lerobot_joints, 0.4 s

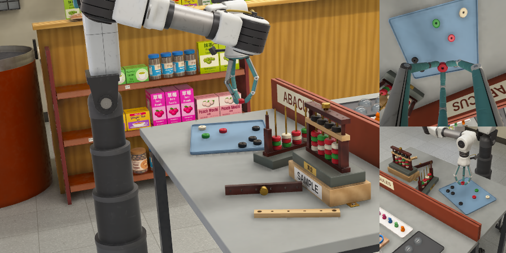R joints 71 7 -87 103 71 -95 60, 458 143 980, 0 1 -100, 82 57 1, 21, tips 0 -16 198, 13 8 199, -17 10 199. Torso joints 484. Base. Camera -76 -1769 1468, 18 95 -28, 98 -20 -8
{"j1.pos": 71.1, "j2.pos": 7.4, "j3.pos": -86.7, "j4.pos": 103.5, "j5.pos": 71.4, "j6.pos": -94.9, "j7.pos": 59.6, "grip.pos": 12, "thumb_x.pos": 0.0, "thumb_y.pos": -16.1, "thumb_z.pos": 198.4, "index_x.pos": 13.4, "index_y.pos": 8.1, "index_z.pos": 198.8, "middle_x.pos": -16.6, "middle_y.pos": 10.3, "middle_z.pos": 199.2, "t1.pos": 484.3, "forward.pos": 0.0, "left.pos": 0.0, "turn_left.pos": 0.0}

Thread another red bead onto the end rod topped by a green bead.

{"j1.pos": 74.3, "j2.pos": 19.7, "j3.pos": -81.5, "j4.pos": 107.1, "j5.pos": 76.4, "j6.pos": -97.3, "j7.pos": 50.3, "grip.pos": 4, "thumb_x.pos": 0.0, "thumb_y.pos": -3.0, "thumb_z.pos": 194.0, "index_x.pos": -2.5, "index_y.pos": -1.7, "index_z.pos": 192.8, "middle_x.pos": 0.0, "middle_y.pos": -1.0, "middle_z.pos": 192.3, "t1.pos": 484.3, "forward.pos": 0.0, "left.pos": 0.2, "turn_left.pos": 0.0}
